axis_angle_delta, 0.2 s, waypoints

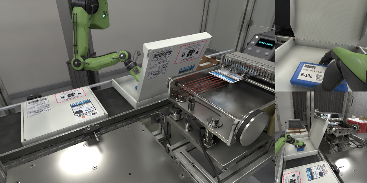R 493 -283 22, 37 28 -88, 60 -80 0, 65, tips 15 7 125, 24 86 126, 7 88 125, -10 40 63. Camera 713 -1231 547, -25 83 -50, 96 28 -3

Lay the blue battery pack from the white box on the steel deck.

position: 0.1 0.0 2.0; rotation: 0.03 0.03 -1.00 1.1; gripper: 5.0; thumb: 0.3 3.6 -0.6; index: -0.2 -2.1 -0.3; middle: -0.1 -2.0 -0.4; ring: 0.0 0.0 -0.2
